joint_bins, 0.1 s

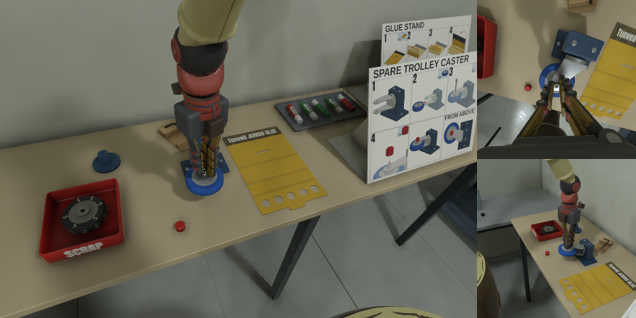R joints -15 21 25 102 1 32 168, 544 141 100, 0 1 -100, 44 -90 0, 11. Torso joints 264. Base. Camera 131 202 562, 66 -23 -72, -26 -96 6

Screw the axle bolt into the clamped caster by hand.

128 128 128 128 128 128 128 41 128 128 128 128
